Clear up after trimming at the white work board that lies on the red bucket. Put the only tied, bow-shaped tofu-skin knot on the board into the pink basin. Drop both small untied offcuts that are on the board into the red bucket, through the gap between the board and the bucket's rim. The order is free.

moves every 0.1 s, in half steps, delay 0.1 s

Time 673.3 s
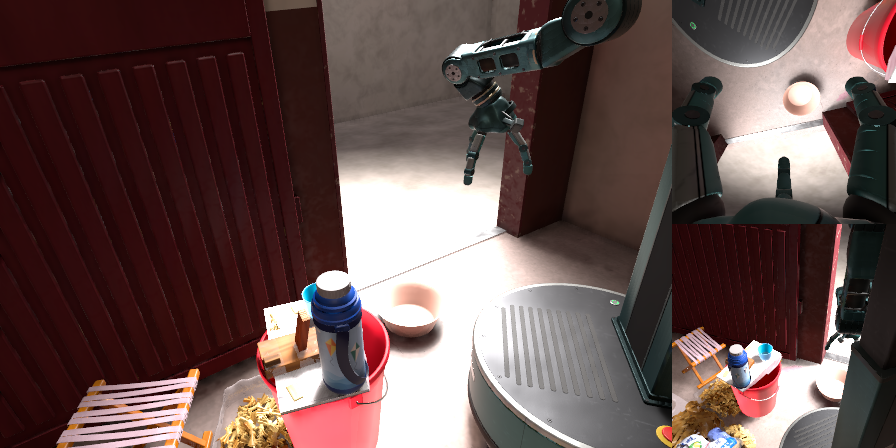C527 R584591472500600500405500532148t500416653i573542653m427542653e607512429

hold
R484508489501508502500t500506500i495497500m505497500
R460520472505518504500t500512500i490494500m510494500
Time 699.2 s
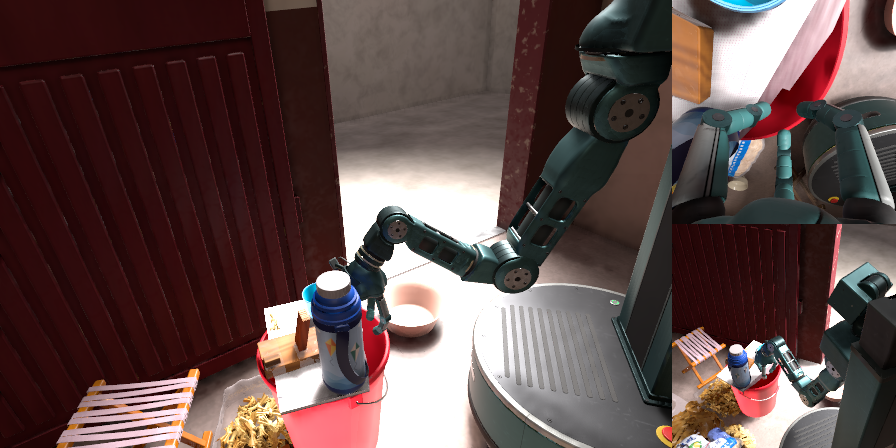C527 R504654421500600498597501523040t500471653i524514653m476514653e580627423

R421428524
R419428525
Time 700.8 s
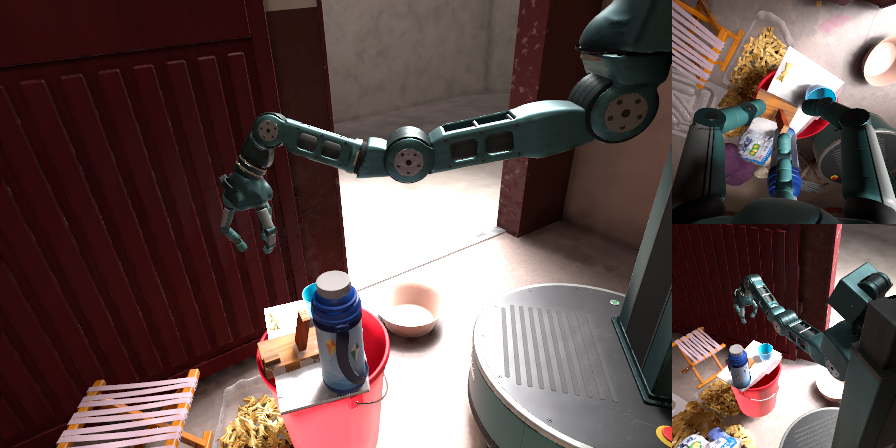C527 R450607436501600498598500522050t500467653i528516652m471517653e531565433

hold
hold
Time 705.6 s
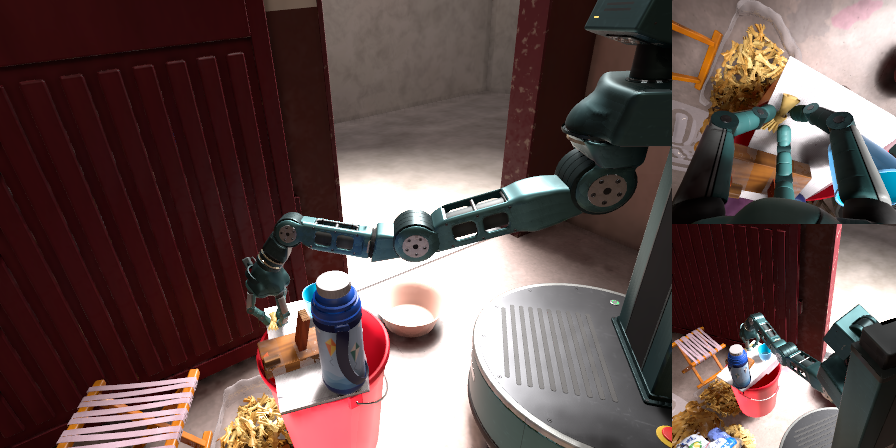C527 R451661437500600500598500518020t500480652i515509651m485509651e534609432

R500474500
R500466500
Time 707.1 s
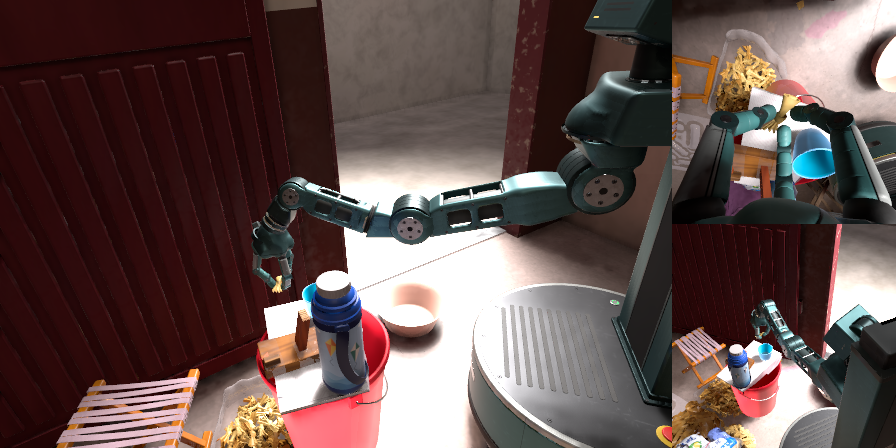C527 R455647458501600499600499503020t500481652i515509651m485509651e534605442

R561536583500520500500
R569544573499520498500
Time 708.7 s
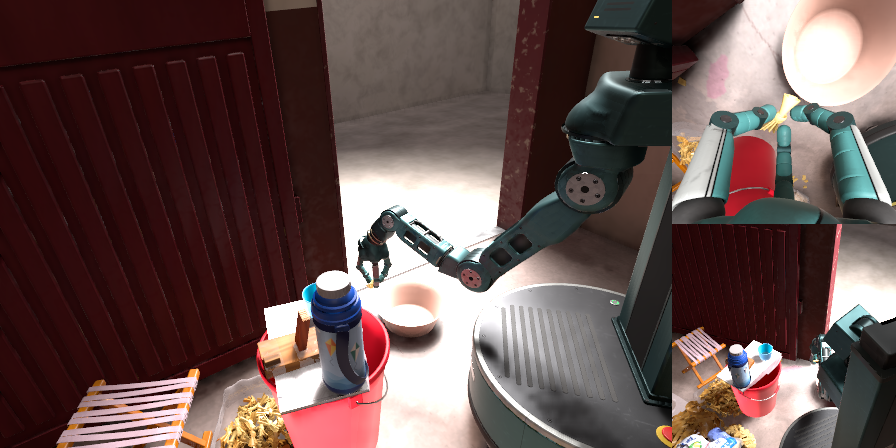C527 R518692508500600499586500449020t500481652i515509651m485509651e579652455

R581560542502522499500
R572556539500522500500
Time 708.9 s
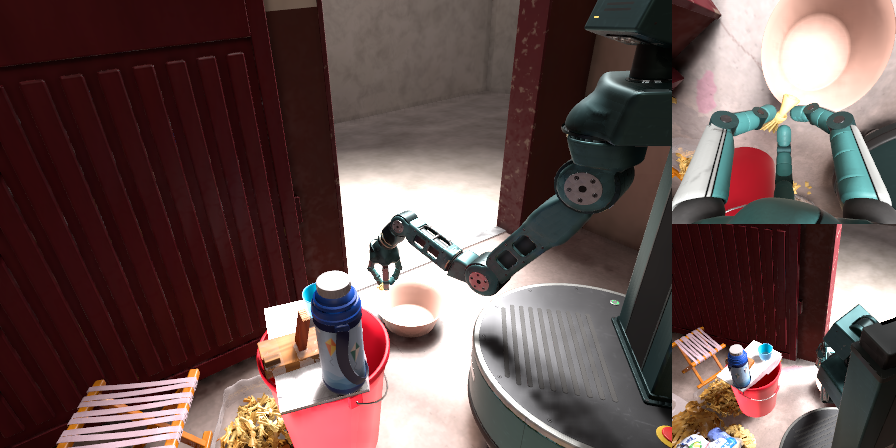C527 R527698513500600500581500442020t500481652i515509651m485509651e584655454

R563550532500522500500
R550538526502518499500
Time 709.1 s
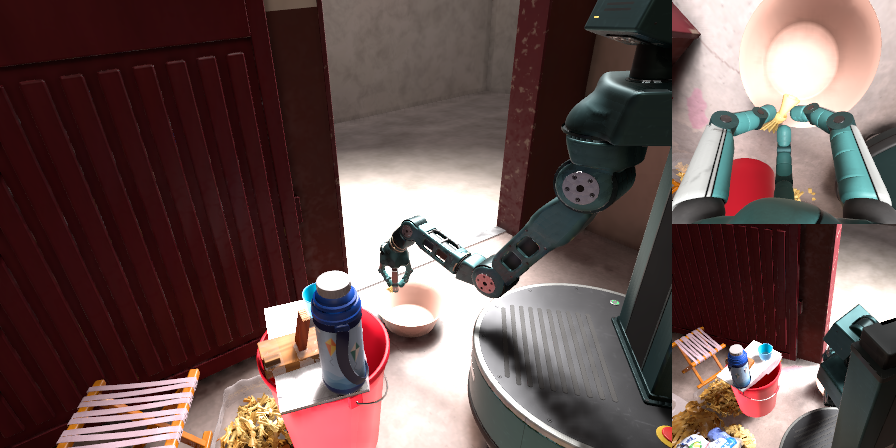C527 R535705517500600500576500435020t500481652i515509651m485509651e588656454

R536528518502514499500
R521516511
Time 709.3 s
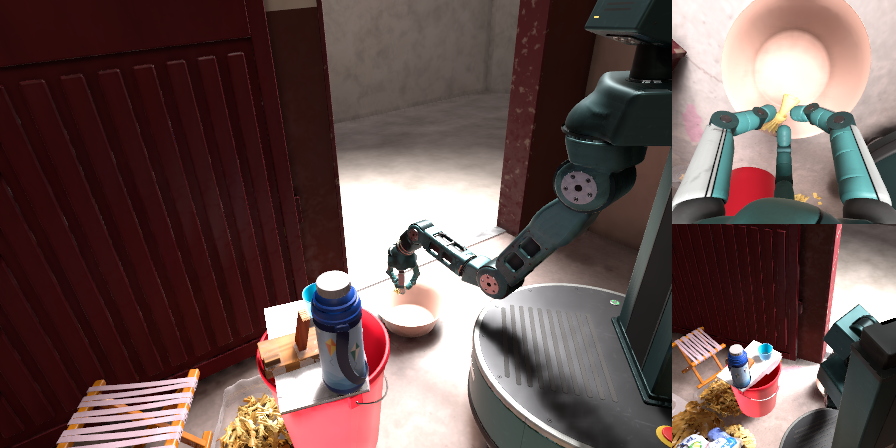C527 R541709520500600500572500430020t500481652i515509651m485509651e591657454

hold
hold
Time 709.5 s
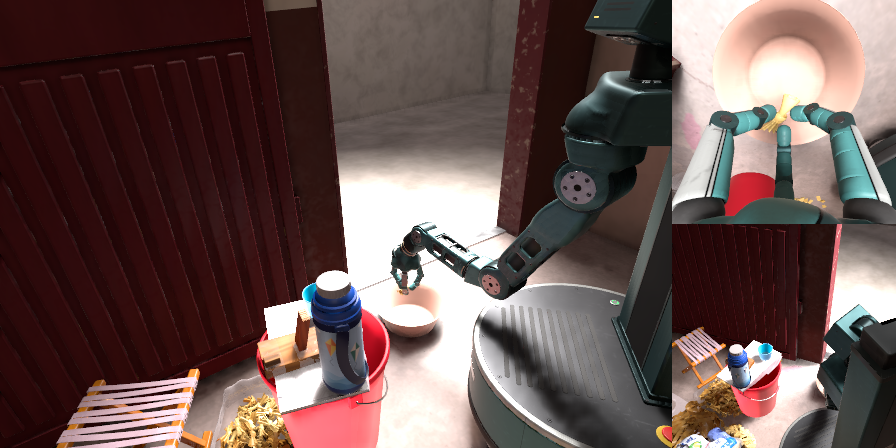C527 R543711521500600500569500428020t500481652i515509651m485509651e592658454

hold
hold
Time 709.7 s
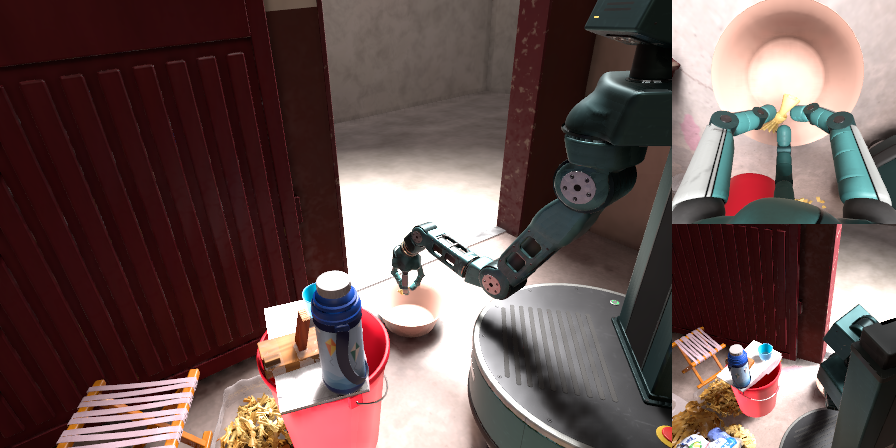C527 R543711521500600500569500428020t500481652i515509651m485509651e592658454

R502532499
R504566500500502500500
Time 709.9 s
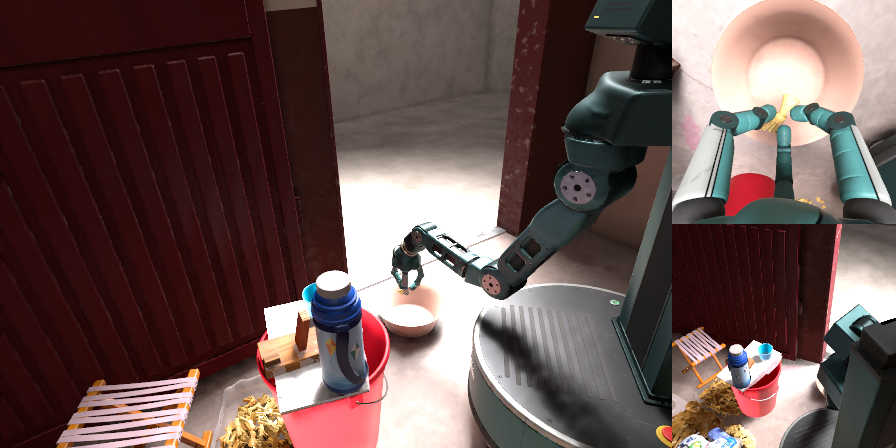C527 R543711521500600500569500428020t500481652i515509651m485509651e592658454

R507590500500504500500
R508596502
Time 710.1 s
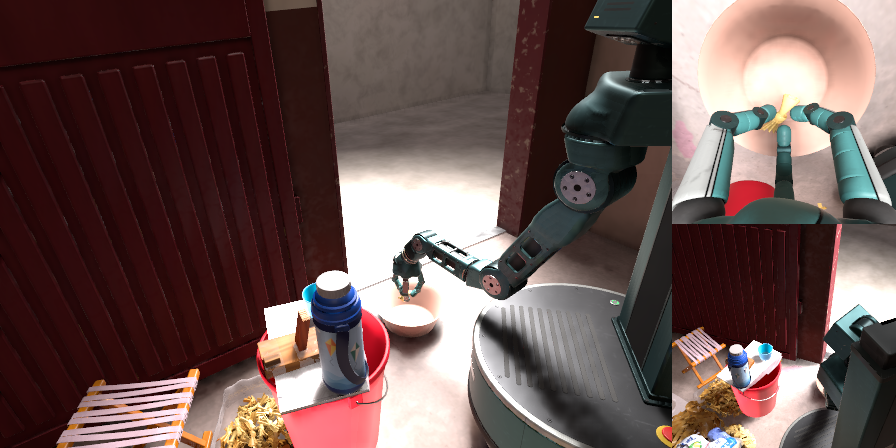C527 R544720521501600500569499427020t500481652i515509651m485509651e592658454

R507590500501502502500
R505578501
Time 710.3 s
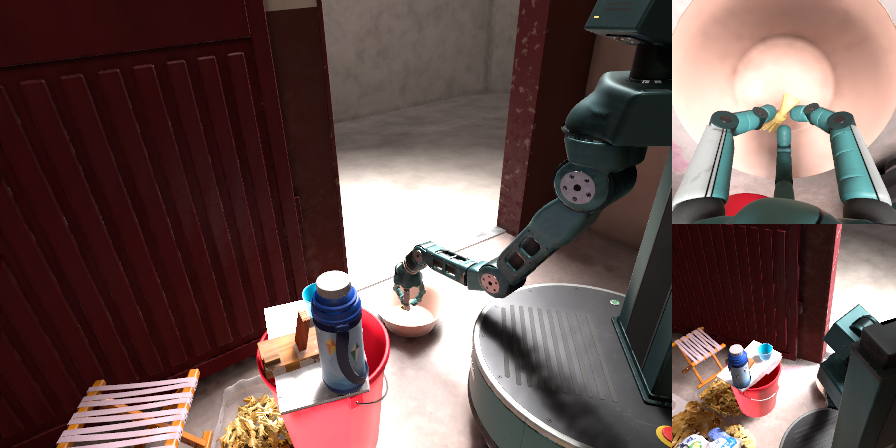C527 R545731521501600500568499427020t500481652i515509651m485509651e592657455

R503556501
R503538501
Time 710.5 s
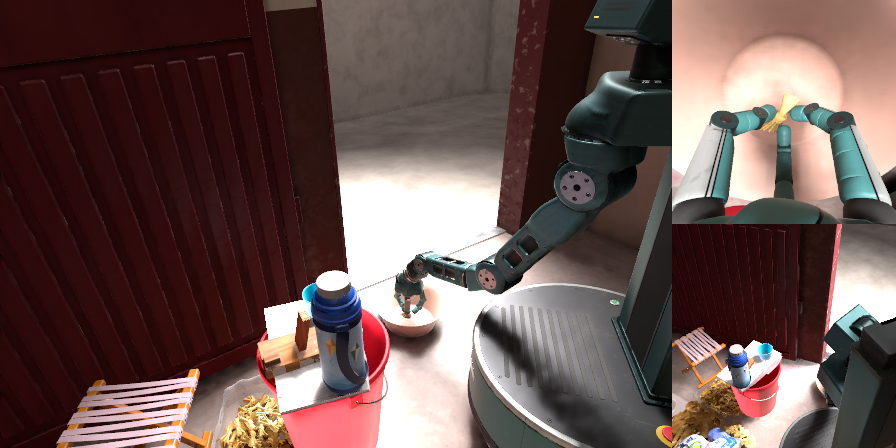C527 R545738522500600500568500426020t500481652i515509651m485509651e591656457

R500520500t500499500i502501501m498501501
R500506500500502500500t500493500i508504501m492504501
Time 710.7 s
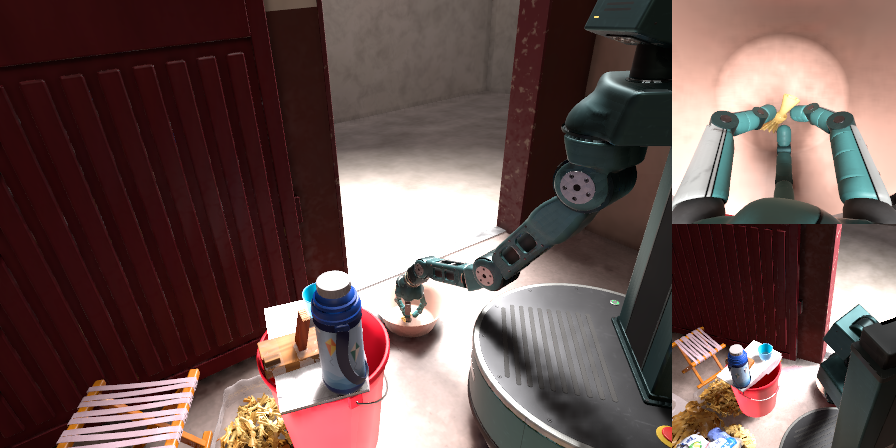C527 R545742522500600500568500426020t500481652i515509651m485509651e590654459

R500500500t500489500i511507501m489507501
Rt500490500i510506501m490506501
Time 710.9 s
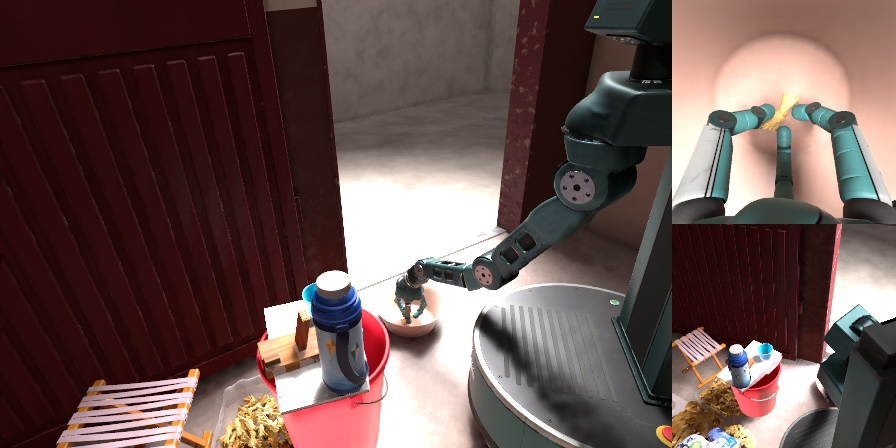C527 R545742522500600500567500426028t500477652i519511652m481511652e589654459

hold
hold
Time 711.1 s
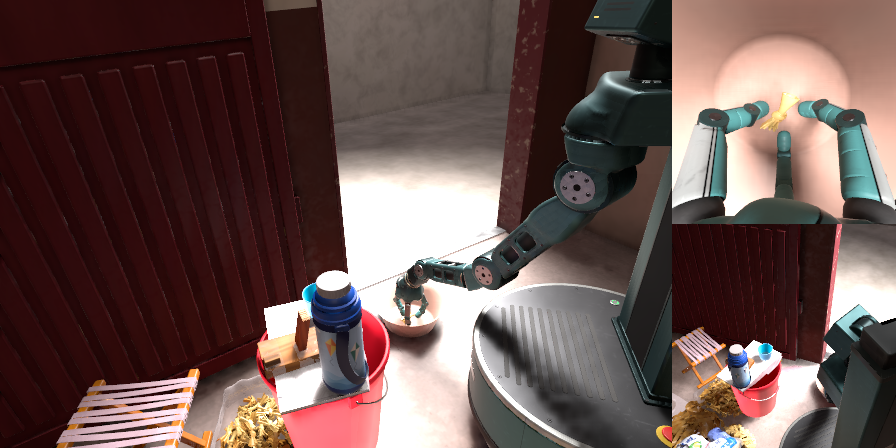C527 R545742522500600500567500426042t500470652i525515652m475515652e589654459

hold
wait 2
R500478500t500499500
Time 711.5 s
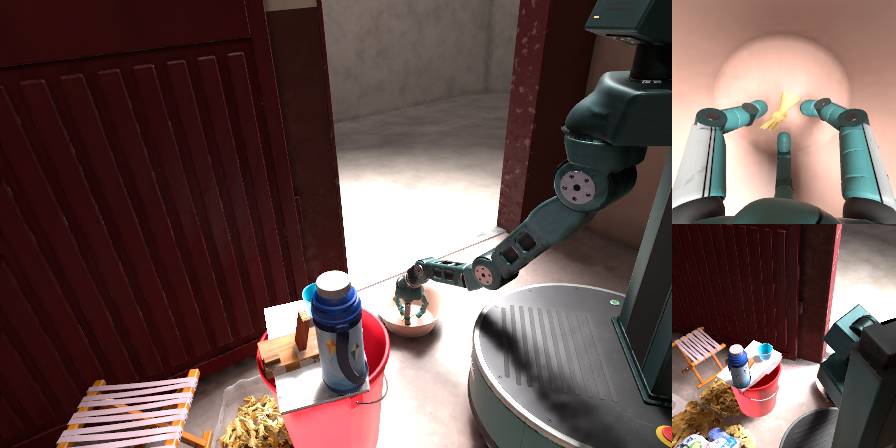C527 R545742522500600500567500426045t500469652i527515652m473515652e589654459

R498452501t500497500i503502500m497502500
R500432500t500492500i507504500m493504500
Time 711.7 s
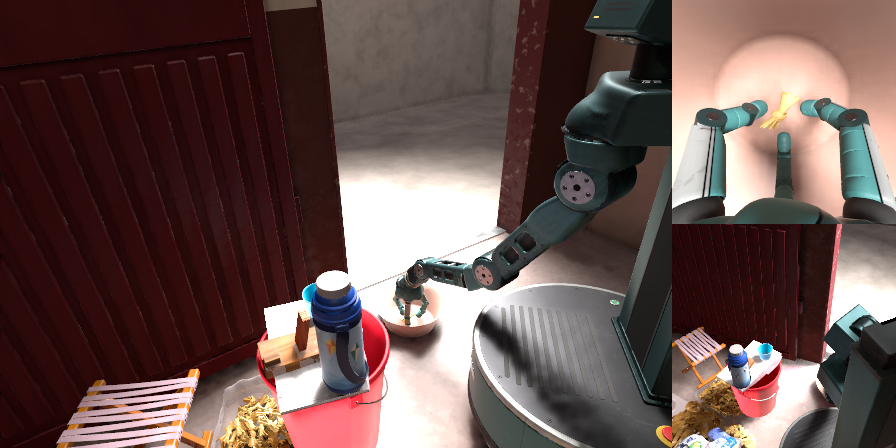C527 R545740522500600500567500426046t500469652i527515652m473515652e590655458

R500422500t500498500i503502500m497502500
R500412500t500494500i506503500m494503500
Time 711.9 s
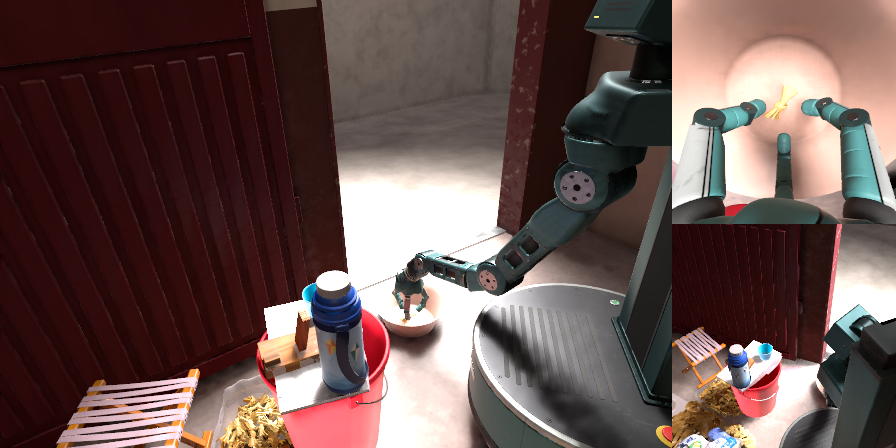C527 R545733522500600500567500426051t500466652i529517652m471517652e592657455

R500406500t500498500i502501500m497501500
R500408500t500492500i507504500m493504500
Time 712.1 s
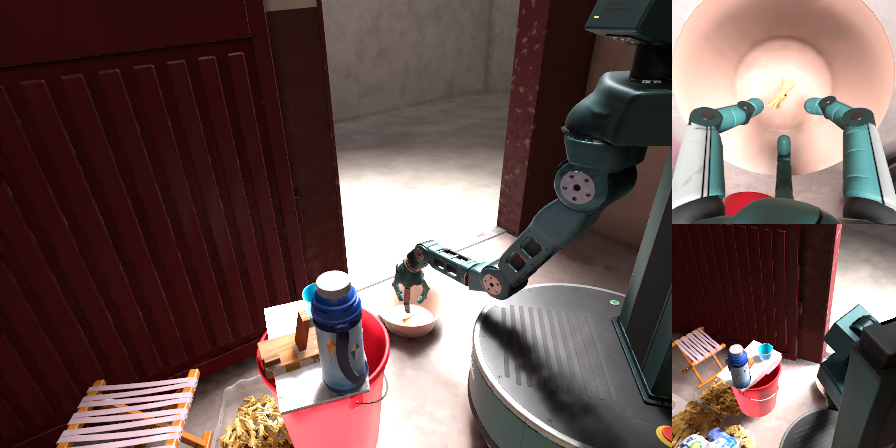C527 R545724522500600500567500426056t500464652i532518652m468518652e593658453

R500414500t500488500i510506500m490506500
R500428500t500486500i512507500m488507500
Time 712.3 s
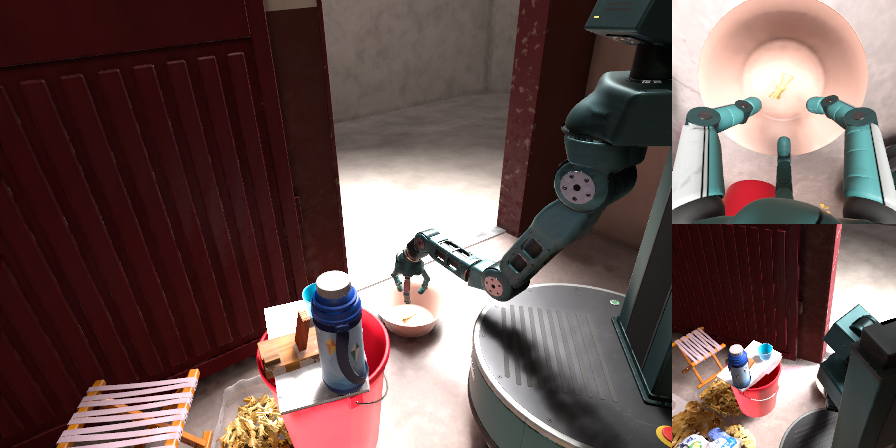C527 R545714521500600500567501426063t500460652i534520652m466520652e593658453

R500444500
R498468501
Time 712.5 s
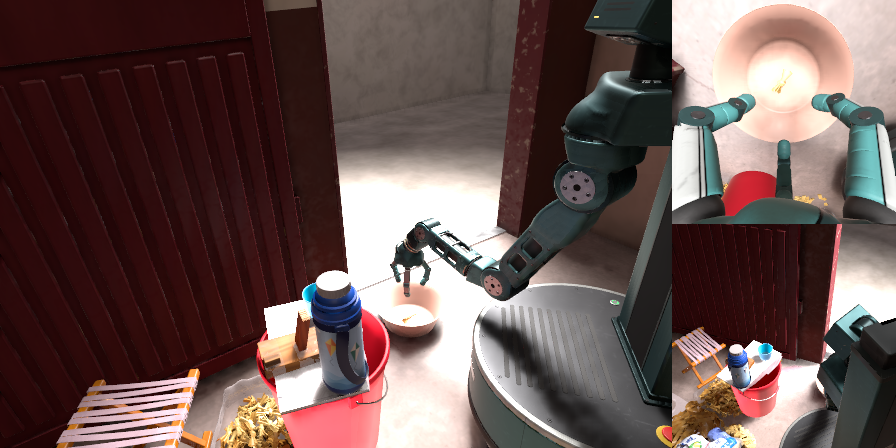C527 R545706521500600500567500426080t500451652i541524653m459524653e593658453

R498488501t500499500
hold
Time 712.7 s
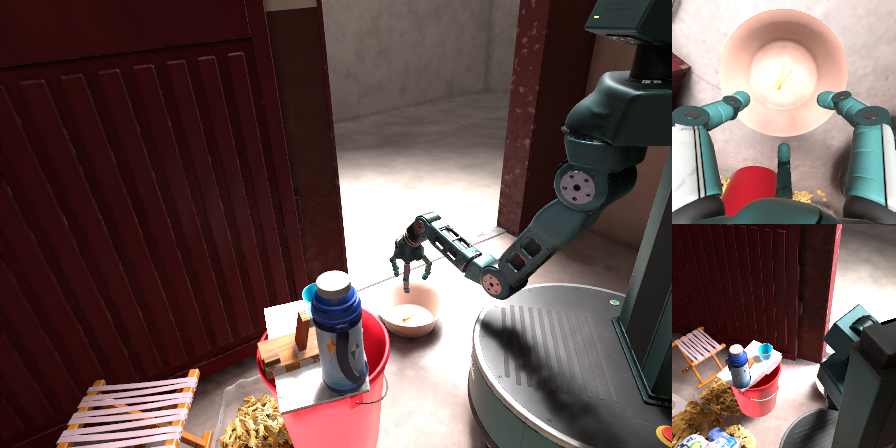C527 R545702521500600500567500426089t500447652i545526653m454526652e593658454

hold
hold
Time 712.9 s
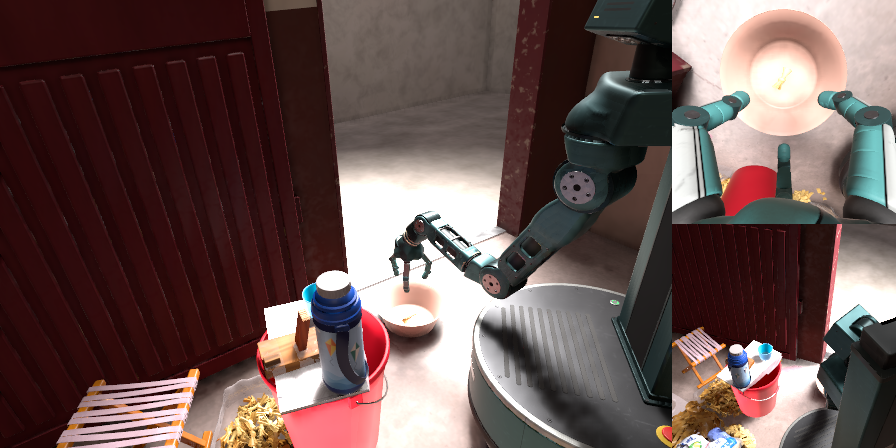C527 R545702521500600500567500426090t500447652i546526652m454527652e592657454

hold
hold
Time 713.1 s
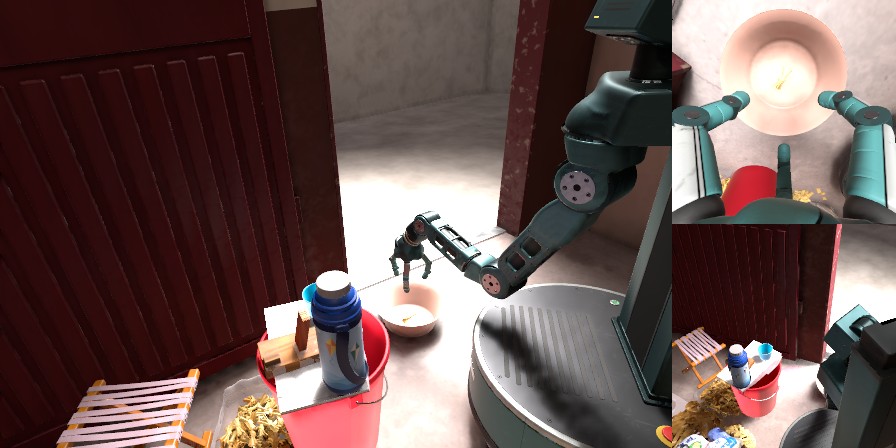C527 R545702521500600500567500426090t500447652i546526652m454527652e592657454

hold
hold
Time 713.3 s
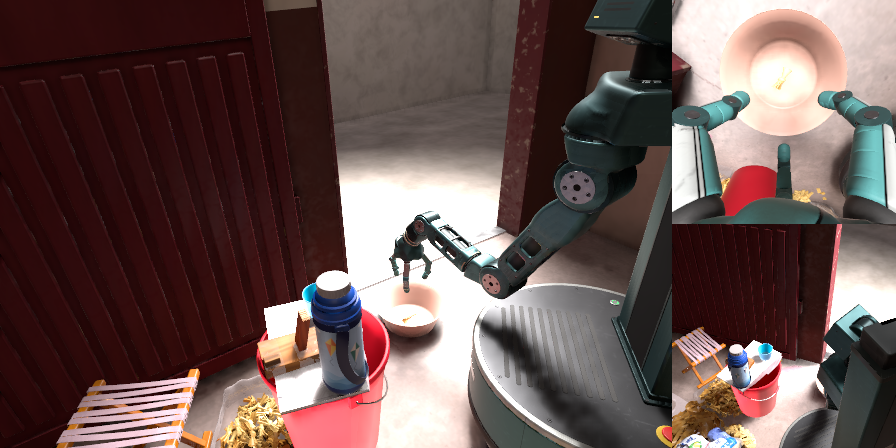C527 R545702521500600500567500426090t500447652i546526652m454527652e592657454

hold
hold
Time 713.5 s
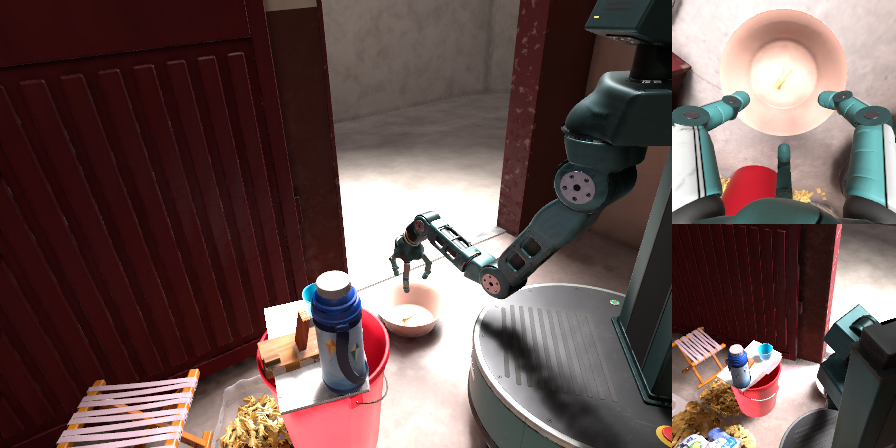C527 R545702521500600500567500426090t500447652i546526652m454527652e592657454

done
